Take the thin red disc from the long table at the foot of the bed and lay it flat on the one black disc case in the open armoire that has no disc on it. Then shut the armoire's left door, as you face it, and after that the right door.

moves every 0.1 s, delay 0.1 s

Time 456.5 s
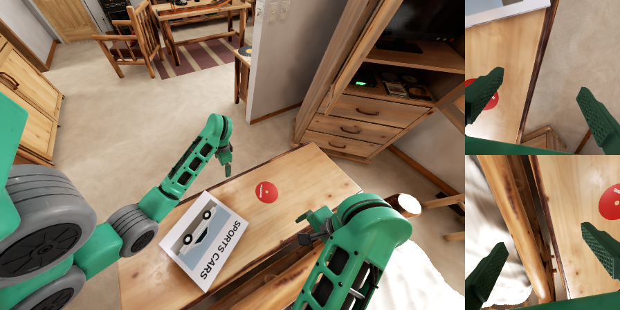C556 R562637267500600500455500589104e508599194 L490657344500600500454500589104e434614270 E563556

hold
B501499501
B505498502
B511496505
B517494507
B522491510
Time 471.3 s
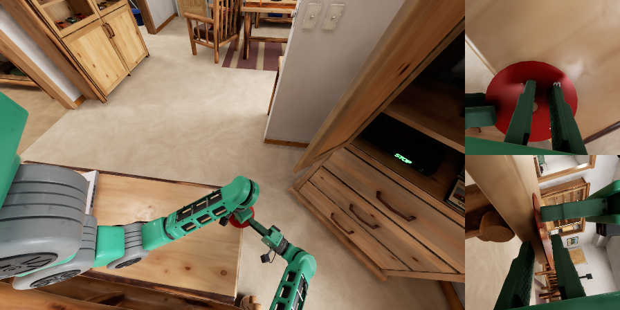C556 R516675290422500562500400500021e512625192 L503678293490599493444500583020e423634262 E563556

hold
hold
R500502499
hold
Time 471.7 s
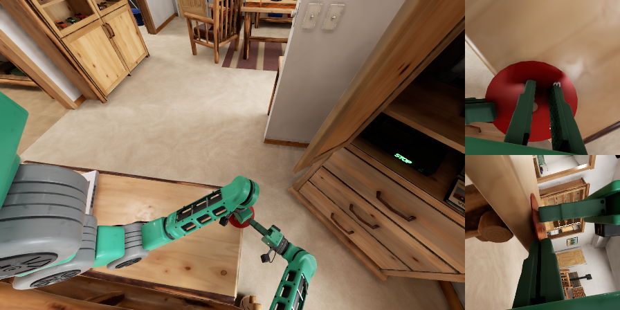C556 R516675291421500562500400500001e512624192 L503678293490599493444500583020e423634262 E563556

hold
hold
L497499499
L494493501
L490484506501502500500
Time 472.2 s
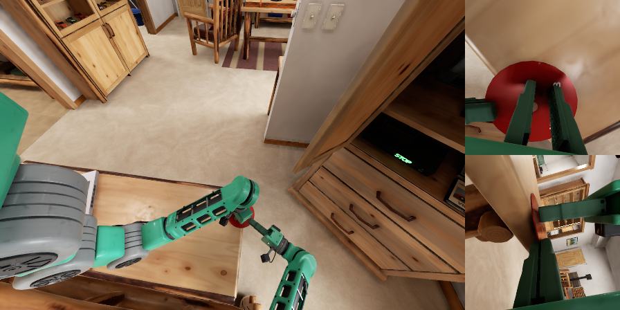C556 R516675291421500562500400500000e512624192 L502678293490599493444500583020e423633262 E563556

R500501499 L486477514503503501480
R500497499e500501499 L481476527507507503500e495482496
R501491499 L476480541510511505500
R503482499 L471485556513515507500
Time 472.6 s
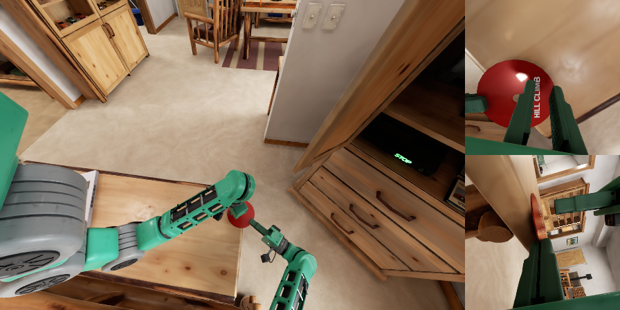C556 R516675290421500562500400500000e511625191 L496670300487599500451493587020e421628261 E563556

R504478499500502500500 L468488567516518510500
R508475498500504500500 L465487570516519513500
R511476496500507500500 L462485569516520516500
R515477493500511500500 L459481567515520519500
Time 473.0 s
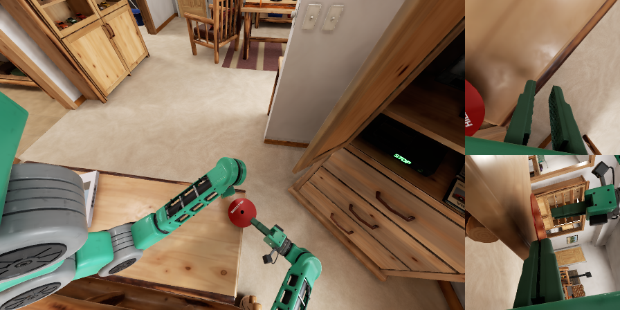C556 R518666290424501565499400501000e506629184 L483665327476594524476471592014e422627260 E563556

R517480491500514501500 L456476565514521521500
R519481490500516501500 L455471562513521524500
R521481491500516500500 L455466561512521527500
R522481490500517500500 L458461560512520530500
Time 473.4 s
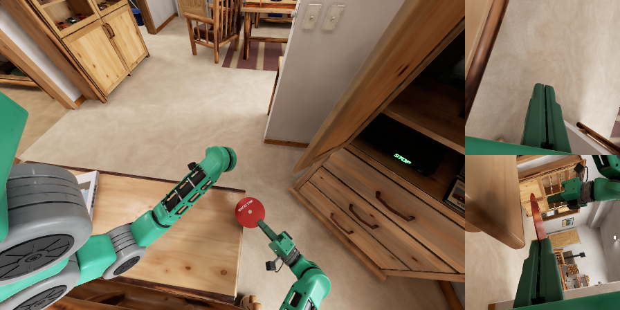C556 R525657286438501579500400502000e497632173 L465655353461578548514453587000e424627259 E563556

R522482490499517500500 L460457558511520531500
R522484489499517500500 L463453557511520533500
R523487489500517500500 L465450556510521535500
R523491489500517500500 L471447554510520536500
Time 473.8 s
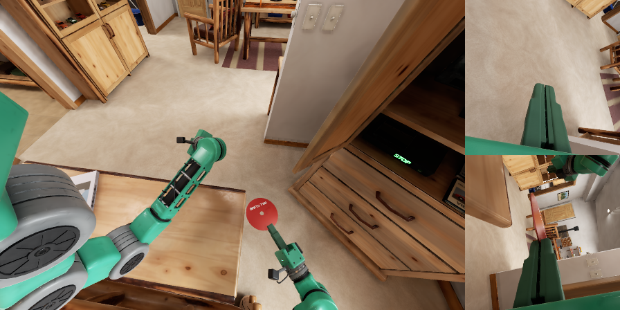C556 R534650282458503591500400503000e488633164 L449637376449550570557458571000e425628259 E563556

R523493488500517500500 L475444553511520537500
R524495488499517500500 L479443551511520539500
R524498487499516500500 L483446548511520539500
R524498487499516500500 L487450544510520539500
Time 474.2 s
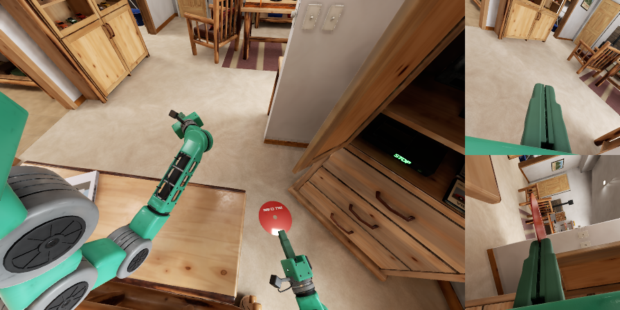C556 R544648277481504598501400504000e481633158 L439615397454513588587489547000e427628259 E563556

R524498487499517500500 L491454540510520540500
R524497487499518499500 L494460533510520540500
R524497486500517499500 L497468527510520540500
R524497485500517500500 L499476520509520540500
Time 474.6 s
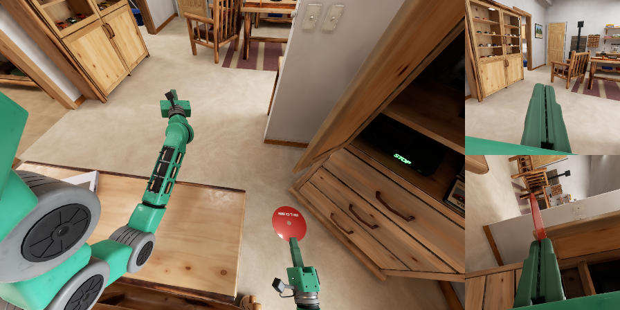C556 R554647272504505600501400505000e474632153 L435597413481483597590536524000e429628261 E563556

R524497485499517500500e491499494 L501486513508519540500e503490508
R524497485499517500500 L501497504506519540500e501497509
R524497485499517500500 L501510498504519541500e500503511
R523498485499517500500 L500523492501518542500
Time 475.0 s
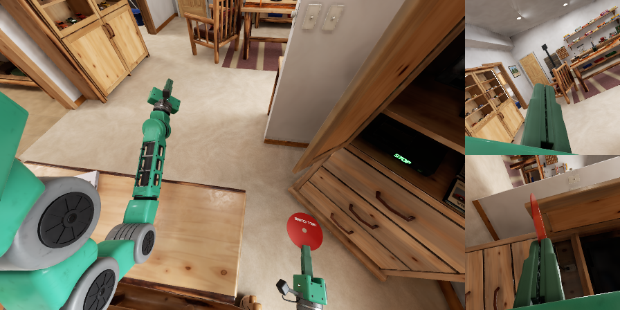C556 R564645265527506596502400506000e469631150 L435592417519473594562578510000e430626265 E563556

R522497486499516500500 L499534488499516542500
R519498487500514500500 L497547484495515542500
R515498490500511500500 L495555481493515541500
R509500494500507500500 L491561478491515540500
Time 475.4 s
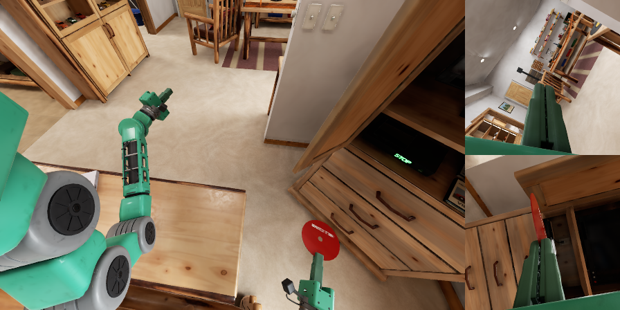C556 R572644260546507588504400506000e467630148 L434607412549496587509600499000e429626267 E563556

R505499497500504499500 L489563476490514538500
L488555477491512533500
L489544481492510526500
L492527488495506516500
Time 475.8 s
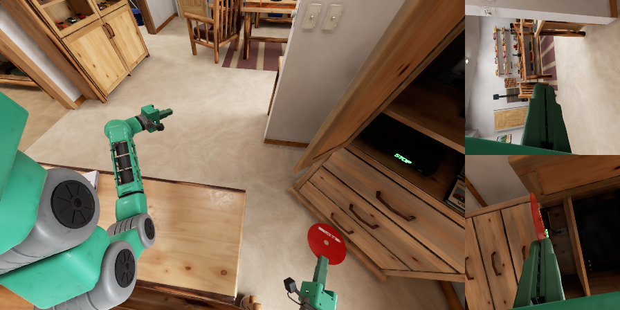C556 R574644259551507586503400506000e467630147 L429630402556533576459591491000e428626268 E563556

L496514494497503508500
L499506498498501503500
L500502499499501501500
hold
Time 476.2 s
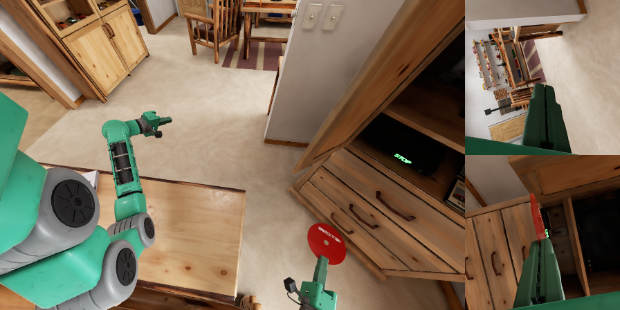C556 R574644259551507586503400506000e467630147 L427636400555542572449585489000e428625268 E563556

hold
hold
E492500
E470500
E437500
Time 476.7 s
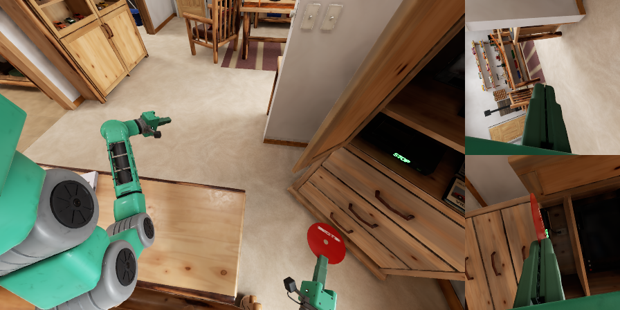C556 R573644261548507588503400506000e470630146 L422636397553542574449585488000e427625266 E561556

E403500
E378500
E367500
E372500
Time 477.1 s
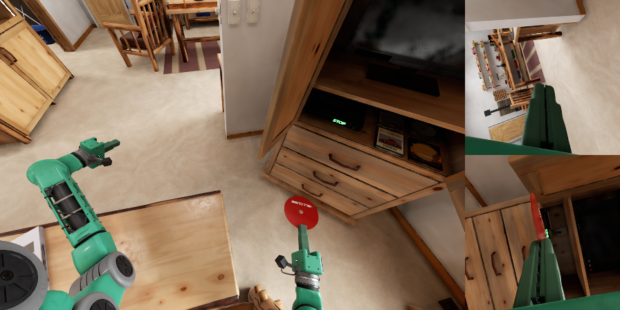C556 R554644290504507600500400507000e512630142 L358636345515542589460585467000e421625230 E535556

E393501
E428501
hold
hold
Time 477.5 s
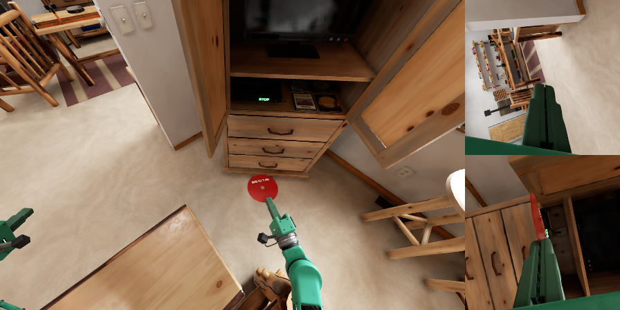C556 R530644306467507594498400506000e546630152 L328636285481542589475585454000e429625201 E513556

hold
hold
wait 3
B502499500
B507496500
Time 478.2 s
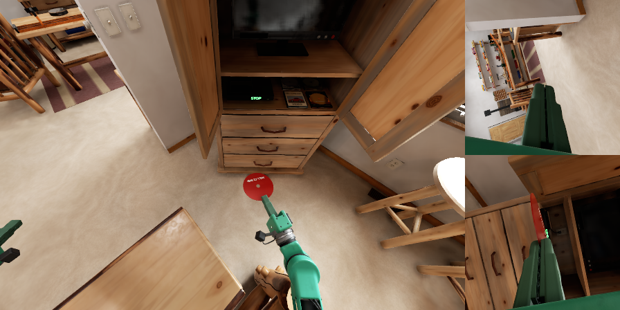C556 R529644307465507594498400506000e548630153 L327636282479542588476585454000e429625200 E512556

B514493500
B521489500
B528485500
B535481500
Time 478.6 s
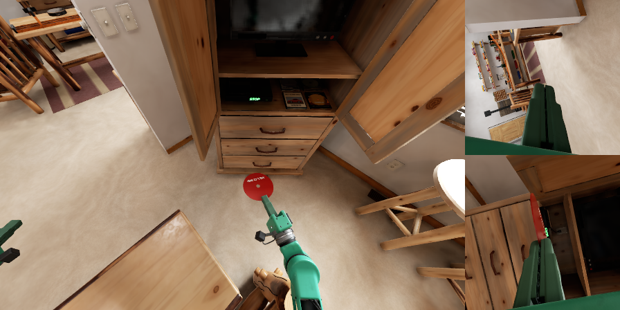C556 R529644307466507594498400506000e549630155 L327636282479542588476585454000e431625201 E512556

R501500501 B541478500
B546475500
B551472500
B555470500
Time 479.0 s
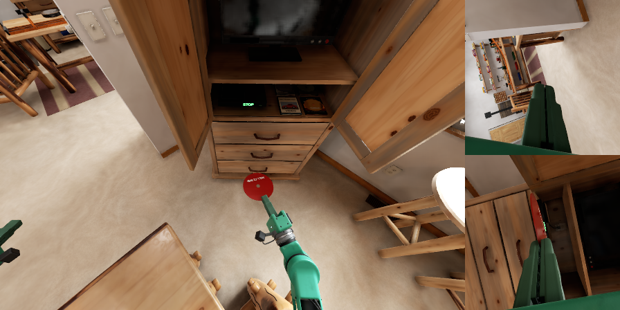C556 R529644307466507594498400506000e550630156 L327636282479542588476585454000e431625202 E512556

B558469500
B561467500
B563466500
B564465501
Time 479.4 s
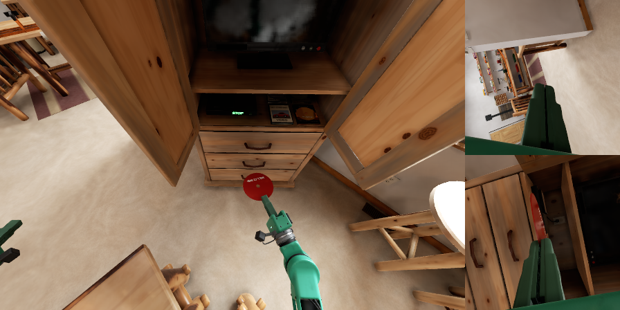C556 R529644307466507594498400506000e550630156 L327636282479542588476585454000e432625203 E512556

B564466501
B563467500
R499501499499500500500 B561467500
B559468500
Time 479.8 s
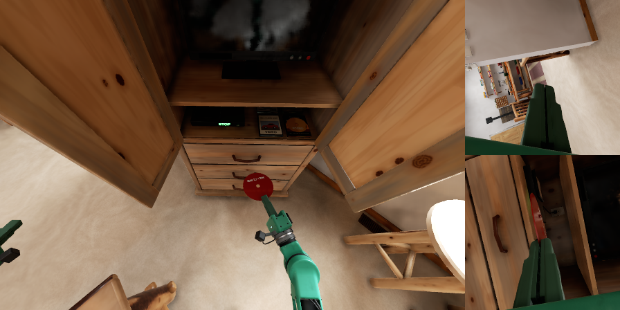C556 R529644307465507594498400506000e550630156 L327636282479542588476585454000e432625203 E512556

B556470500
B553472500
B548474500
B543476500
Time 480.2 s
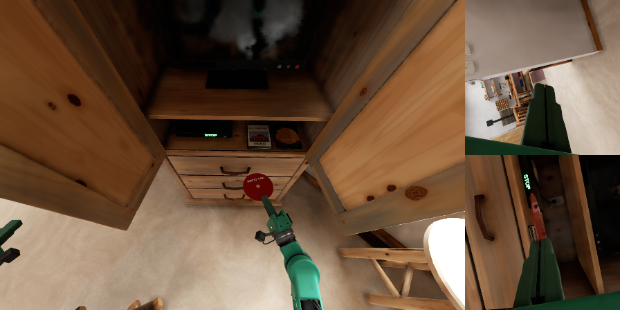C556 R529644307466507594498400507000e549630155 L327636282479542588476585454000e431625202 E512556

B536480500
B531484500
B525487500
B517490500
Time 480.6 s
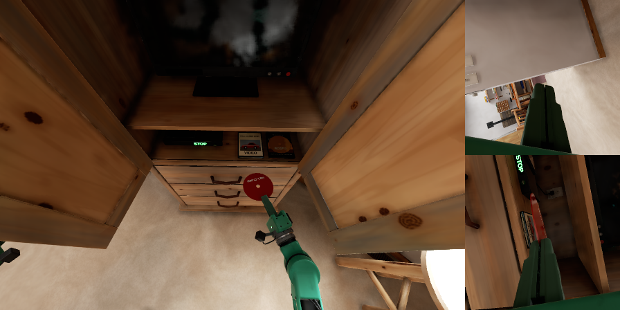C556 R529644307465507594497400507000e548630154 L327636282479542588476585454000e430625201 E512556

B510494500
hold
hold
hold
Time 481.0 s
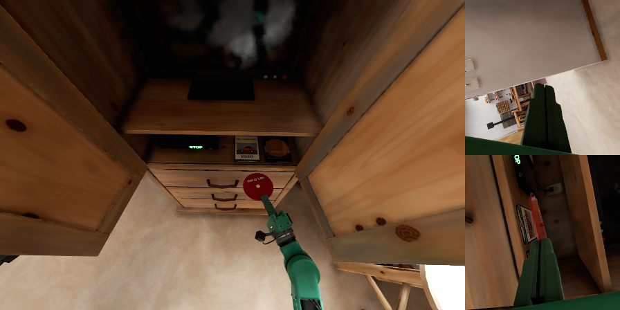C556 R529644307465507594497400507000e547630153 L327636282479542588476585454000e429625200 E512556

hold
hold
hold
hold
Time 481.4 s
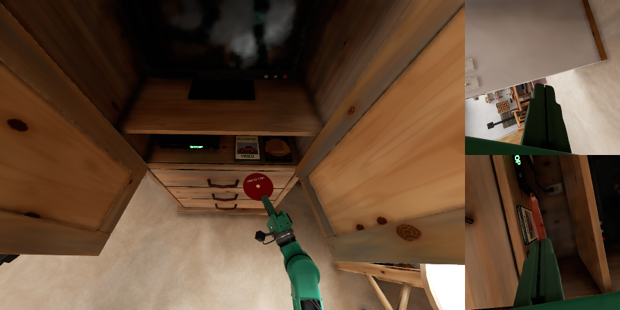C556 R529644307466507594497400507000e547629153 L327636282479542588476585454000e429625200 E512556

R499502503 L503500500500503502500
R499503508 L506501499501506506500
R497506515499500500500 L511501499501512511500
R496509522 L517502498502517515500
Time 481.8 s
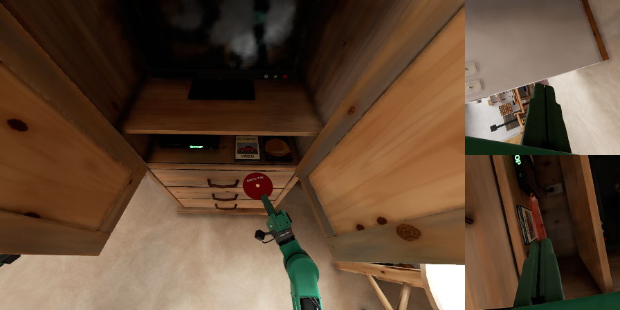C556 R529645309465507594498400507000e548630156 L328636282482540590469584456000e429626200 E512556

R495512528498500499500 L522502498502522519500
R495514532 L525504497502525522500
R495515533498500499500 L526504496502526523500
R495516532 L526504496503527523500
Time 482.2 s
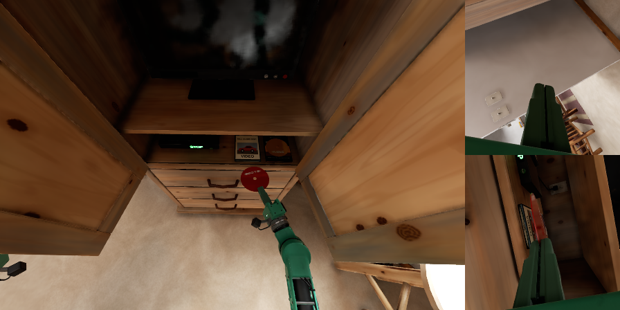C556 R527650320465509593497400509000e548633169 L337637281500536593435571473000e428627200 E512556

R494514532498501499500 L527504495503527523500
R494514531 L527505495503527524500
R495512528498500499500 L527505494502527524500
R497512525 L526506494502527523500
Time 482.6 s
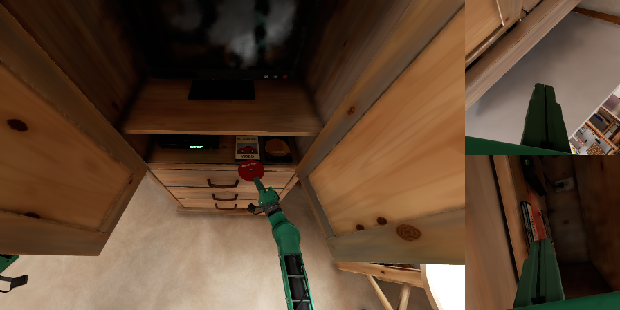C556 R524656333466512593496401511000e548633182 L348639279523536591411546504000e425627201 E512556

R497509519498500500500 L526507493502527523500
R498507513 L525507493502527523500
R499504507 L522506493502525521500
L518506494501520517500
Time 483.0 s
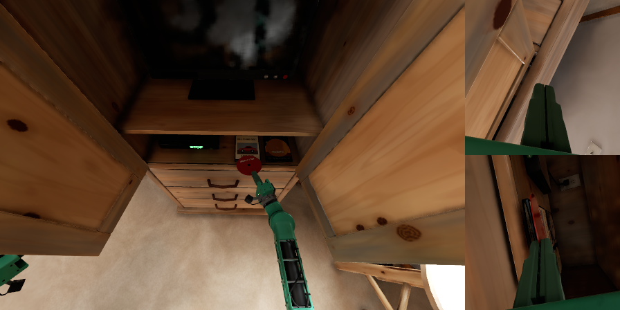C556 R523659341466514593496401513000e548633189 L359641276542544580409515539000e423627202 E512556

L513504496501514512500
R500500500 L508503497500509508500
hold
L501500500500502501500
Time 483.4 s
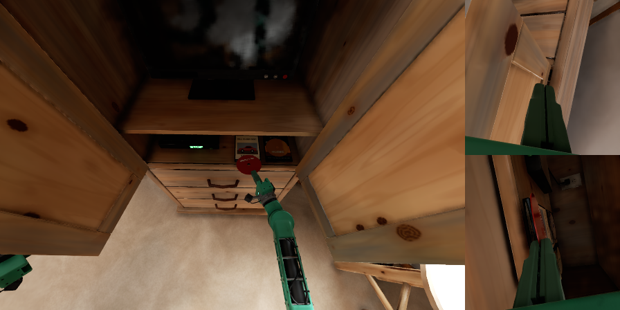C556 R523660341466514593496401513000e548633189 L363643274548550572417500555000e422626202 E512556

hold
hold
hold
R500501505
R500501511
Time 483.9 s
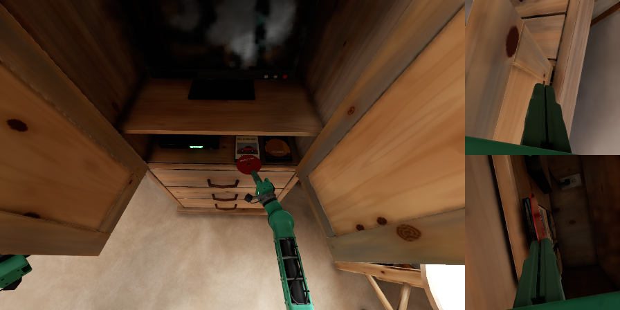C556 R523660341466514593496401513000e548633190 L363643274549550572417500556000e422626202 E512556

R500502521 L500500500
R501503529500500499500
R501504532
R501505529
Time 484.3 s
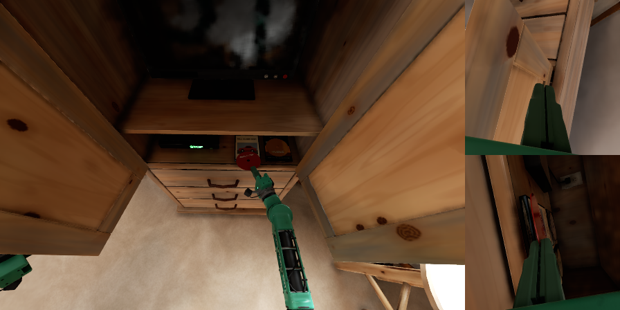C556 R523661350466513593495401513000e547631201 L363643274548550572417500556000e422626202 E512556

R501507520
R501507512
R500506505
R500503502500500500524
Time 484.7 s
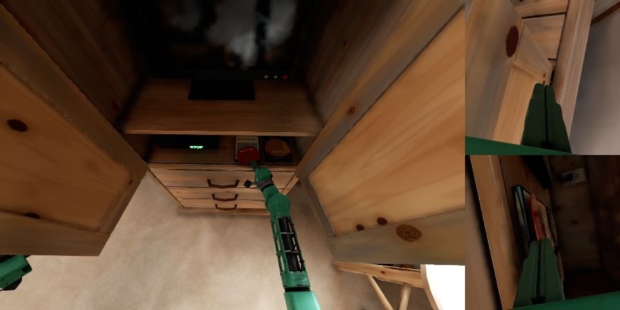C556 R523663358466514593495401513000e547629208 L363643274548550572417500556000e422626202 E512556

hold
R500501500
hold
hold
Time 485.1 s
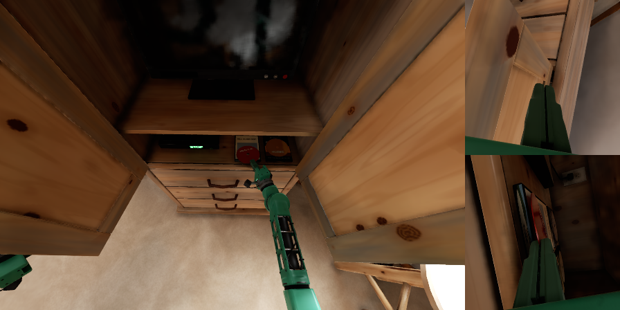C556 R523664358466514593495401513009e547629208 L363643274549550572417500556000e422626202 E512556

hold
hold
hold
R500502500499500500500
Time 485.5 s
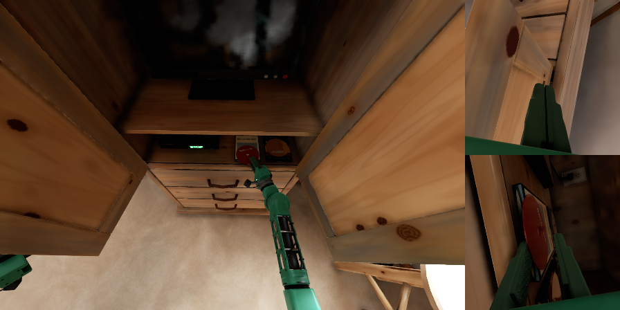C556 R523663358466514593495401513030e547629208 L363643274549550572417500556000e422626202 E512556

R499502500497500499500
R499503501494500498500
R499504501489500496500
R499504500486500495500
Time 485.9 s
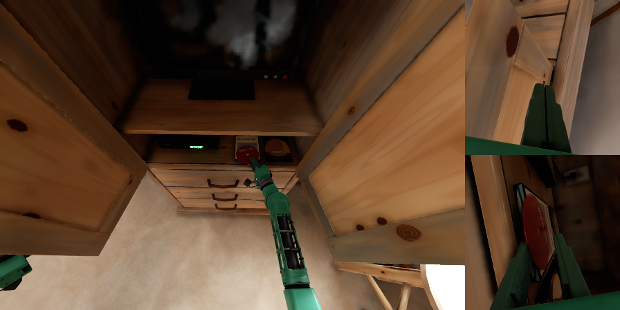C556 R523664359466519592494402518030e547627209 L363643274549550572417500556000e422626202 E512556

R499505499484500494500
R501505497483500494500
R502504494486500495500
R504502490491501496500
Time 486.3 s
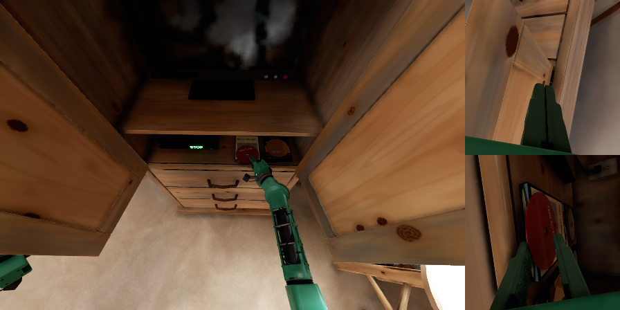C556 R523665359468542585486409539030e547617212 L363643274549550572417500556000e422626202 E512556

R504496489
R502489493
R498484503
R493485514 L500500501
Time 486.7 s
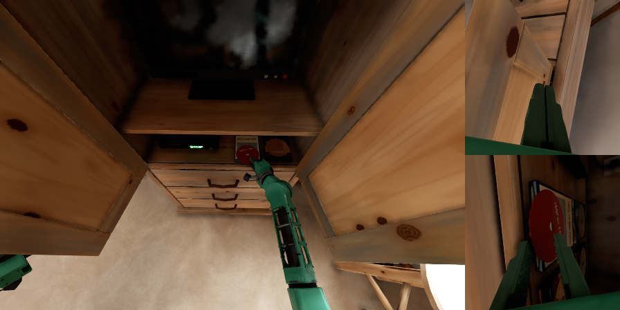C556 R524663355470547583484412544030e547615210 L363643274549550572417500556000e422626202 E512556

R488490520
R487495522
R490498517
R493499511
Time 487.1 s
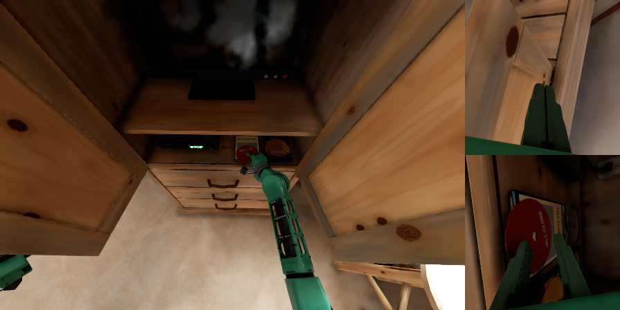C556 R520659363470547583484412544030e545612218 L363643274548550572417500556000e422626202 E512556

R497500505
hold
hold
hold
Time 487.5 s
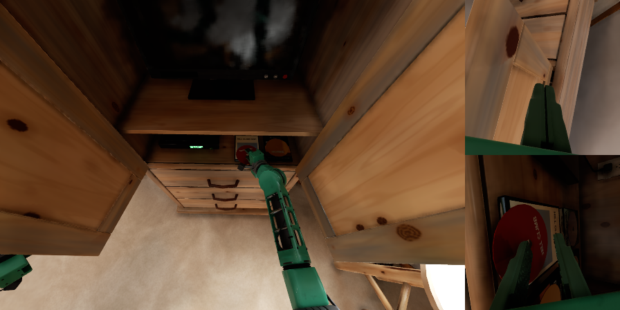C556 R519659365470547583484412544030e545611220 L363643274549550572417500556000e422626202 E512556

R500501502
R500504504
R500506506
R501508506
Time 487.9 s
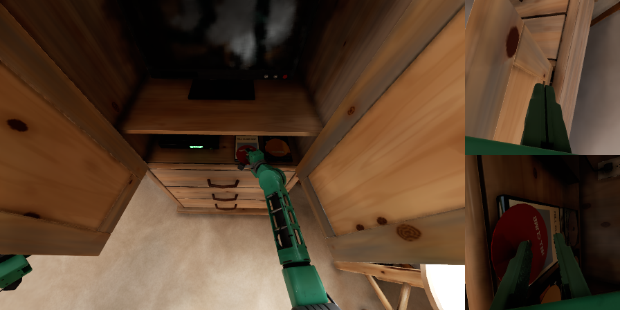C556 R519661366470547583484412544030e545611221 L363643274549550572417500556000e422626202 E512556

R501508505
R500506506
R500505509
R500505513
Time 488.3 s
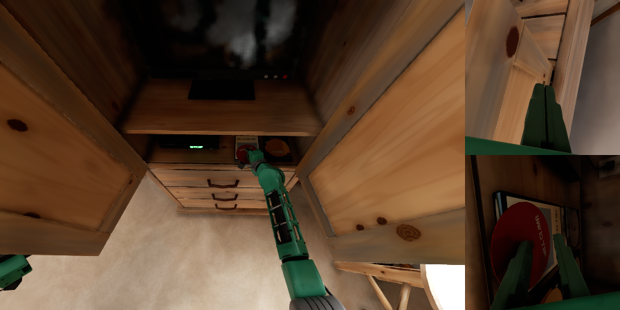C556 R519662370470546583484411543029e544610225 L363643274549550572417500556000e422626202 E512556

R500505517
R500505519
R500505519
R500505516
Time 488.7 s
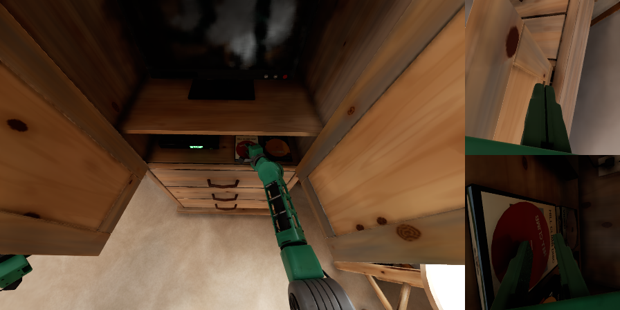C556 R519662377470546583484411543029e544605234 L363643274548550572417500556000e422626202 E512556

R500505511
R500505506
hold
R500504500499500500500
